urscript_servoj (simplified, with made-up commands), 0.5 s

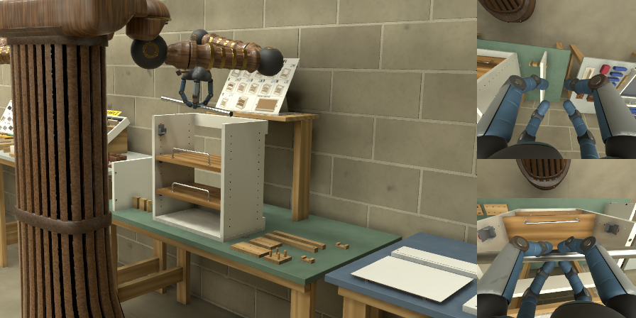R joints 40 85 -77 126 92 -96 48, 536 -58 564, 4 12 -99, 79 61 11, 28, tips 0 -24 176, 21 -5 175, -4 23 176, -22 5 175. L joints 106 86 -69 131 95 -98 -21, 423 552 618, 20 0 -98, -69 71 -14, 50, tips 0 35 178, 35 0 179, 0 -35 178, -35 0 178. Torso joints 521. Base. Camera -1279 -1633 726, 79 58 -16, 59 -80 2
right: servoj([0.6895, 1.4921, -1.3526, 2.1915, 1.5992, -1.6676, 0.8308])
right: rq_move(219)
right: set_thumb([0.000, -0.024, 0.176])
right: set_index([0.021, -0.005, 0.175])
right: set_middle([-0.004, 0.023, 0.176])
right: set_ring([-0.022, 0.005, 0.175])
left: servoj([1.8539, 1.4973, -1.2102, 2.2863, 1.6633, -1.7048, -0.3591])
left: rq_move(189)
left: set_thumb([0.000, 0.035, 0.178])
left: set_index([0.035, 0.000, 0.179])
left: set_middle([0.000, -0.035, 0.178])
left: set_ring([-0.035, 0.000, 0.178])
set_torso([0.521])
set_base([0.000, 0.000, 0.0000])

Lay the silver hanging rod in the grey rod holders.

right: servoj([0.6759, 1.4675, -1.3663, 2.1906, 1.5885, -1.6470, 0.8431])
right: rq_move(239)
right: set_thumb([-0.003, -0.004, 0.163])
right: set_index([0.001, 0.016, 0.162])
right: set_middle([0.016, -0.001, 0.160])
right: set_ring([0.000, -0.017, 0.161])
left: servoj([1.8544, 1.4963, -1.2106, 2.2862, 1.6634, -1.7045, -0.3598])
left: set_ring([-0.034, 0.001, 0.178])
set_base([0.000, 0.000, 0.0003])
